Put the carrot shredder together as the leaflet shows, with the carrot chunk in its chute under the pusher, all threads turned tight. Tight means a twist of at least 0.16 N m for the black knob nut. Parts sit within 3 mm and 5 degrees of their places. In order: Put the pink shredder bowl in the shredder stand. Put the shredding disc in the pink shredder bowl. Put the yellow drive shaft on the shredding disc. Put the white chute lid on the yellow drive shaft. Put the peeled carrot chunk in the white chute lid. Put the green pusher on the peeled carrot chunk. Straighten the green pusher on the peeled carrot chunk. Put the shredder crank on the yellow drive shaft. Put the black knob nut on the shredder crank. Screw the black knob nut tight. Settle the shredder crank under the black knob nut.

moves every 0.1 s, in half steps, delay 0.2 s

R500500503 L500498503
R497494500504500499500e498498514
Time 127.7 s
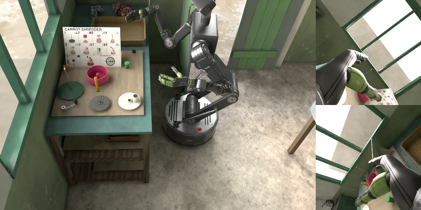C550 R465810721473495404405516526096t515488623i521606624m504606625r487607622l472604602e539867726 L524806574425487565563513576096t515512623i521394624m504394625r487393622l472396602e628861595

R492488493512502499500e495496536
R486480488522504499500e488488554
R484474485530506497500e478476564
R482470483533506498500e471464567
R482470483533506498500e468456567
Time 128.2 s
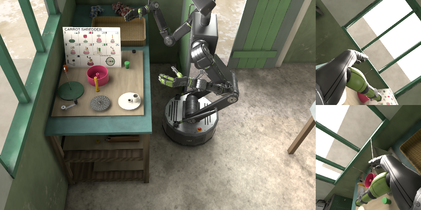C550 R463807719470510405406513531096t515488623i521606624m504606625r487607622l472604602e536864737 L524806575425487565563513576096t515512623i521394624m504394625r487393622l472396602e628861595

R482470483535506496500e468448564
R484470482535508496500e467440560
R483474480533508498500e467440542
R481476482532506499500
R481480482526504498500 L500498500
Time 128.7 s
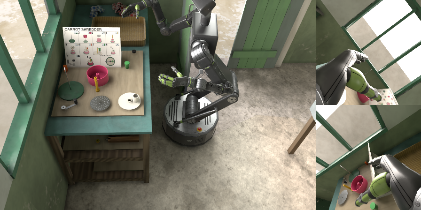C550 R458801714466540415408505539096t515488623i521606624m504606625r487607622l472604602e528850753 L524806575425487565563513576096t515512623i521394624m504394625r487393622l472396602e628862595

R482488483519504498500
R489494488512504499500
hold
hold
hold
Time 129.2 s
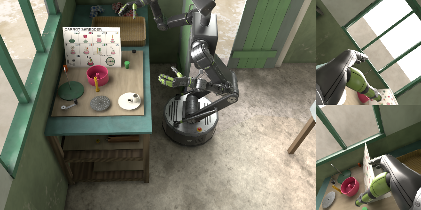C550 R454798710464554424410500543096t515488623i521606624m504606625r487607622l472604602e522841753 L524806574425487565563513576096t515512623i521394624m504394625r487393622l472396602e628861595

hold
B500501501
B502504506
B506511515
B509519526
B512527536
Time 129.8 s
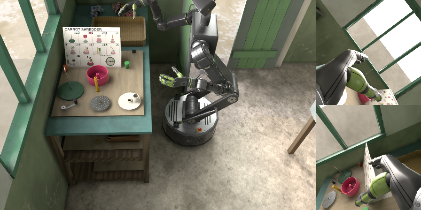C550 R453798707465553423409500541096t515488623i521606624m504606625r487607622l472604602e520842750 L525806572424487563562514578096t515512623i521394624m504394625r487393622l472396602e628862593

B515534546
B518541554
B520546561
B522551568
B523555573
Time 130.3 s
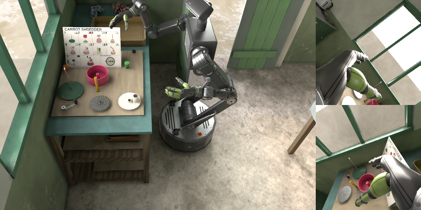C550 R439798661480553418403500524096t515488623i521606624m504606625r487607622l472604602e498842716 L534806542413487548547514587096t515512623i521394624m504394625r487393622l472396602e633862582

B523557576
B524558578
B525560580
B525560580
B524558578
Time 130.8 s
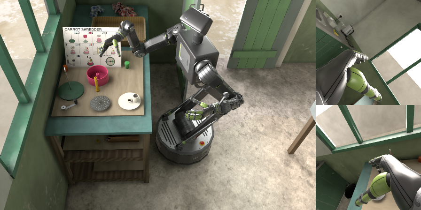C550 R435798587504553416400500495096t515488623i521606624m504606625r487607622l472604602e476842656 L561806500403487521520513597096t515512623i521394624m504394625r487393622l472396602e643861566

B523556574
B522552569
B520548563
B518542556
B516536549
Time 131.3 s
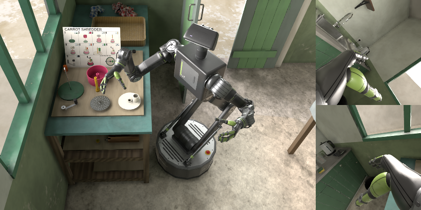C550 R452798517527554420405500468096t515488623i521606624m504606625r487607622l472604602e472842596 L596807467401487495493513599096t515512623i521394624m504394625r487393622l472396602e657862555

B513529540
B510522530
B507514519
B503506509
hold
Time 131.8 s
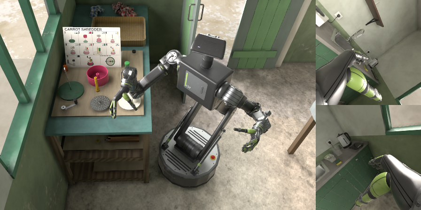C550 R467798486537554424410500456096t515488623i521606624m504606625r487607622l472604602e476842566 L617807456403487481479513597096t515512623i521394624m504394625r487393622l472396602e665861551

hold
R500498503
hold
hold
hold
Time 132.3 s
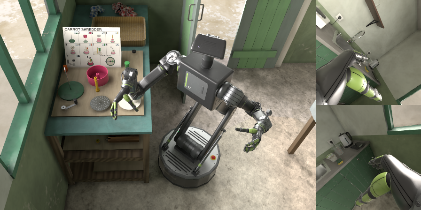C550 R467798486538553424410500455096t515488623i521606624m504606625r487607622l472604602e476842566 L617806457403487481479513597096t515512623i521394624m504394625r487393622l472396602e666861551

hold
hold
hold
Ri498500500m500487500r500495501
Ri496500500m500461491r500472499l501485506
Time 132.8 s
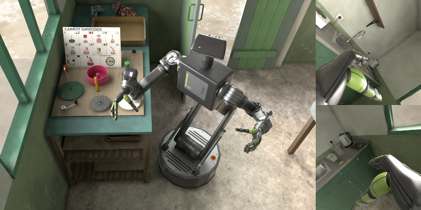C550 R467798486538553424410500455096t515488623i521606624m504606625r487607622l472604602e476842566 L617806456403487481479513597096t515512623i521394624m504394625r487393622l472396602e666862551

Ri495500500m501444468r501441477l505454502
Rm502456454r502443452l507438477
Ri498500500m502480462r504470449l505456453
Rl502485461
Rl501500480
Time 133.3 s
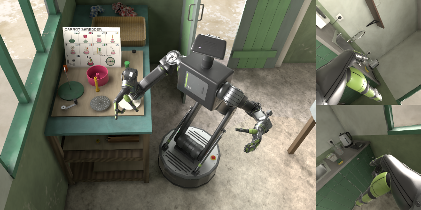C550 R467798486538553424410500455071t515488623i516604624m506544580r490540577l478539580e476842566 L617806456403487481479513597096t515512623i521394624m504394625r487393622l472396602e666862551

Rm500500498
R496502508500502500500t500509501i500491501r500500499l501500497 L500498500500502497500
R487510530503506500500t500512502i500489502 L500494500502508493500
R477518555505510504500t500514501i500486501 L500492500503514488500
R468524577508514504500t500512500i500487500 L503488500504520482500
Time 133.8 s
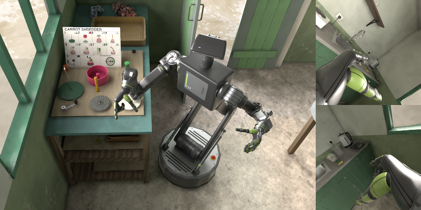C550 R466799488536554424410501457060t515496624i515597625m506544574r490540566l479539560e476843567 L617806456402489483482513597096t515512623i521394624m504394625r487393622l472396602e668860549

R457526590510518503500t500510500i500489500 L503486500504524479500
R449522591511518504500t500511500i500489500 L502484499504526479500
R446520591511518504500t500511500i500488500e471498587 L500484497503526478500
R443518591512518503500t500510500i500494500e467488605 L499484498503526478500
R442516589511518502500t500508500i500495500e473482608 L497484500503526478500
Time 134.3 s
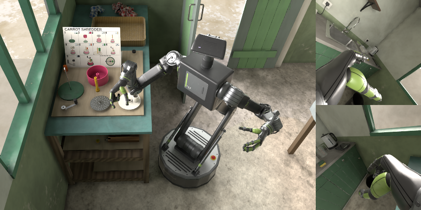C550 R454806512522562424404500472032t515514625i515577626m506544574r490540566l479539560e470846586 L618803457400508505506511599096t515512623i521394624m504394625r487393622l472396602e679852536

R439514589511518502500t500503499i500493499e487486595 L496484498500526477500e523468430
R441514587511518502500t500501500i500497500e493488588 L495486496499526476500e513476425
R442516589511520502500t500506499i500493499e498482597 L495488496499526476500
R445516589513520500500t500501500i500502500e503484590 L495488496498526477500
R449514591513520500500 L496486498496526478500e505468431
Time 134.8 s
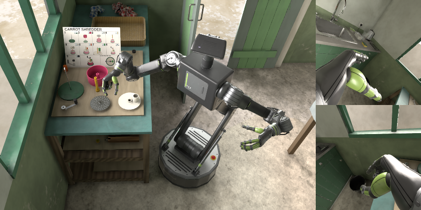C550 R438810536507569428401500490020t515522624i515570625m506544574r490540566l479539560e467842613 L617801457409529529532506594096t515512623i521394624m504394625r487393622l472396602e685842518

R450516593513520500500 L497486500496526478500e497474430
R453518593513522500500e518492567 L502488499496524478500
R455518594514524499500e520482573 L504490499496522481500
R457518595514524499500e521488562 L507492500498518487500
R458516597514522499500 L506494501497510492500
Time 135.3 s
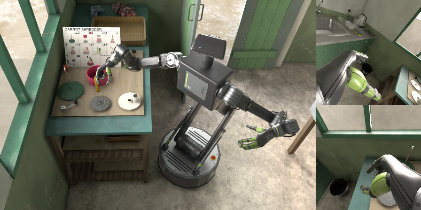C550 R425815563494577437400500510021t515522624i516572625m506544574r490540566l479539560e472839632 L618798458425547547554501584096t515512623i521394624m504394625r487393622l472396602e686833503

R461518597516524498500 L503496500499504496500
R463522598515524496500 L500498500
R465526596512522496500
R467532595512522496500
R469538596512522496500
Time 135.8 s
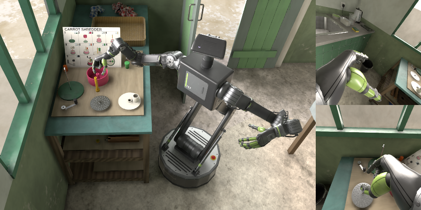C550 R415821590484585449405500530021t515522624i516572625m506544574r490540566l479539560e478841641 L619798458430550550558500581096t515512623i521394624m504394625r487393622l472396602e686831500

R473544593512520496500
R476550591512516496500
R479554588509516496500
R483562583508514497500
R486568581508512497500
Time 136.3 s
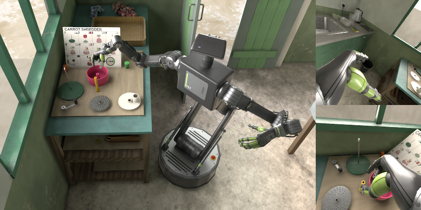C550 R409833616480590461411500546021t515522624i516572625m506544574r490540566l479539560e486848644 L619798458430550550558500581096t515512623i521394624m504394625r487393622l472396602e686831500

R489570578506510498500
R491570577506510498500e541528511
R491570574505510496500
R492562566503508498500
R493546548504506499500
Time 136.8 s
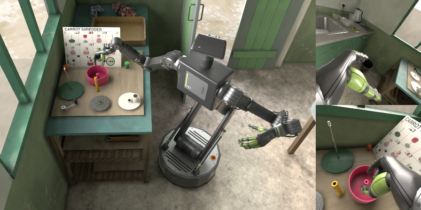C550 R407852639479592467416500554021t515522624i516572625m506544574r490540566l479539560e496856646 L619798458430550550558500582096t515512623i521394624m504394625r487393622l472396602e686831500

R496530531
R497512512
hold
hold
hold
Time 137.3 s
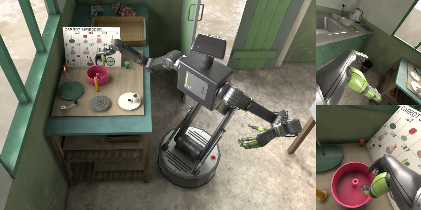C550 R406859647478593470417499556021t515522624i516572625m506544574r490540566l479539560e499858647 L619797458430550550558500581096t515512623i521394624m504394625r487393622l472396602e686831500

hold
hold
R498498497 L498500497
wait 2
R496514491
R494528485
R490542480500502497500
R488546481
R487546482500500500500
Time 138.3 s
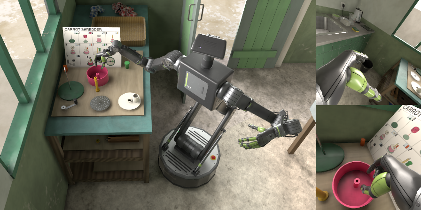C550 R405863644479593470418500557021t515522624i516572625m506544574r490540566l479539560e500860645 L619798458430550550558500582096t515512623i521394624m504394625r487393622l472396602e686831500

R489542486
R492532489
R494522489
R497510492
hold
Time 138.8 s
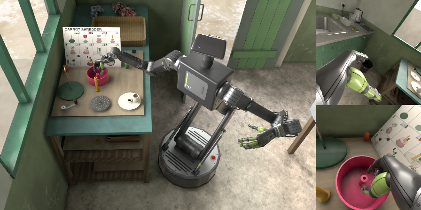C550 R402874641479593470418500557021t515522624i516572625m506544574r490540566l479539560e501863642 L619798458430550550558500581096t515512623i521394624m504394625r487393622l472396602e686831500

hold
Rt500506500i500495500
Rt500512500i500489500
Rt500511500i500489500
Rt500502499i500498499
Rt501506498i501494498m500500498r500500498l500500499
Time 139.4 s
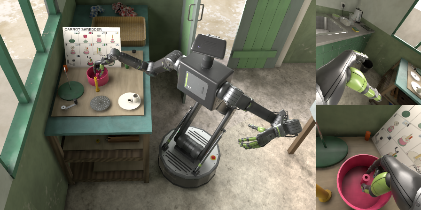C550 R402875640479593470418500557010t515530624i515565626m506544574r490540566l479539560e501864642 L619798458430550550558500582096t515512623i521394624m504394625r487393622l472396602e686831500

Rt501514495i502486495m500500497r500500497l500500497
Rt502518494i503483494m500500497r500500497l501500497
Rm500500497r500500497
Rt502519494i502482494m500500497r500500497l501501498
Rm500500497r500500497l500500498
Rm500500497r500500497l500500498
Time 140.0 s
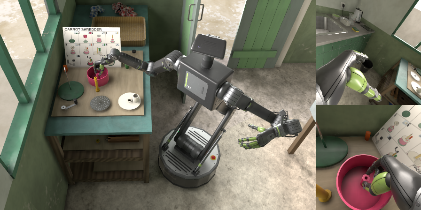C550 R402875640479593470418500557006t515532623i516562625m506544569r490540562l479539556e501864642 L619798458430550550558500582096t515512623i521394624m504394625r487393622l472396602e686831500

R499496498t503518494m500500497r500500497l500500498
R500482500
R497464500m500500497r500501498l500501498
R485446496500502500500
R471432492500504500500e457462510
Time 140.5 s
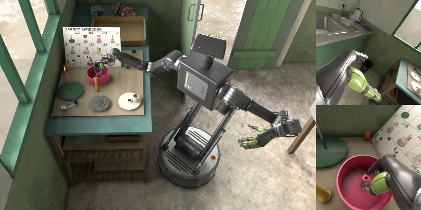C550 R402872641479593470418500557006t515532624i515562625m507544565r491540558l479540553e500862642 L619798458430550550558500582096t515512623i521394624m504394625r487393622l472396602e686831500

R456424485500504500500m500501499r499501499l500501499
R443420481500506500500
R436420478500508500500
R436422478500508500500r500502499
R438420477501508502500
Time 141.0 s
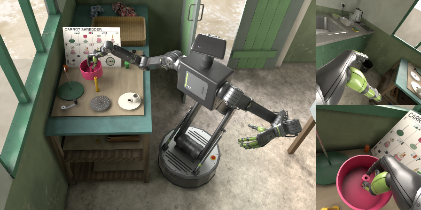C550 R389852637478593471421500561006t516532624i515562625m507545563r490542556l478541551e484848643 L619798458430550550558500582096t515512623i521394624m504394625r487393622l472396602e686831500

R442416476501510502500
R452418476501510502500
R460422477501510502500
R470428477498512501500
R478430477498512501500
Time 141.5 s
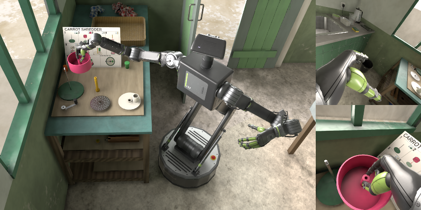C550 R375831632475593474427500568006t516532624i515562625m507545563r490543556l478541551e470825640 L619798458430550550558500582096t515512623i521394624m504394625r487393622l472396602e686831500

R480434470501512502500
R477440462501512502500
R467452447498512501500
R457466433498512501500
R455482431501508502500
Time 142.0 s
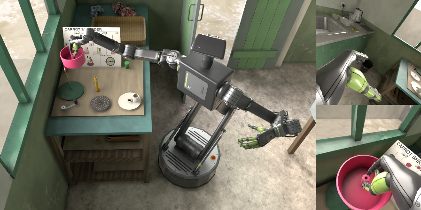C550 R368816624473593476435500576006t516532624i515562625m507545563r490543556l478541551e461813625 L619798458430550550558500581096t515512623i521394624m504394625r487393622l472396602e686831500

R460494440502504503500
R470500457500504503500
R482498473
R493496488t500518493i503482493
R498498497501500502500
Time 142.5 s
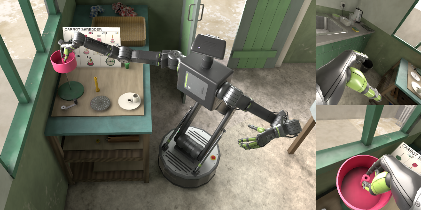C550 R358815610471593478439500579006t516532624i515562625m507545563r490543556l478541551e457802608 L619798458430550550558500582096t515512623i521394624m504394625r487393622l472396602e686831500

hold
R502498499
hold
hold
R503500500498500501500
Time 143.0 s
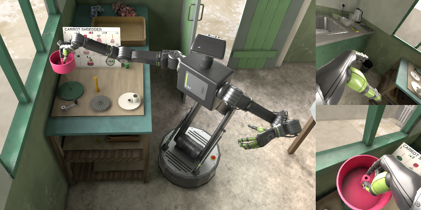C550 R358815609471593478439499579006t515532623i515562625m507545563r490543556l478541551e457802607 L619798458430550550558500582096t515512623i521394624m504394625r487393622l472396602e686831500

R503504500497500502500
R500506500497500502500
R500506500497500502500
R503506500
R503506500498500501500
